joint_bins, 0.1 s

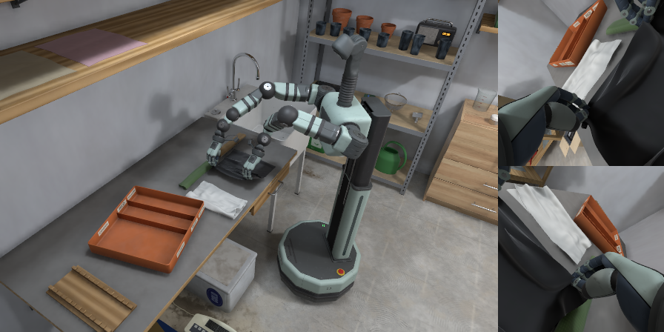R joints 97 15 52 58 21 -22 -79, 651 -73 922, 1 1 -100, 61 79 1, 0, tips 15 39 102, 19 47 105, 5 45 104, -11 42 102. L joints 111 -17 47 89 75 -1 56, 488 37 919, 0 2 -100, -71 -71 -2, 0, tips 15 -45 99, 20 -51 106, 3 -45 104, -11 -43 102. Torso joints 783. Base. Camera 669 1354 2039, -11 -78 -62, -99 11 3

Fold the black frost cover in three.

129 130 128 131 128 129 128 0 128 128 128 128 128 128 128 128 128 128 128 128 128 127 129 128 129 128 129 0 128 128 128 128 128 128 128 128 128 128 128 128 128 125 124 128
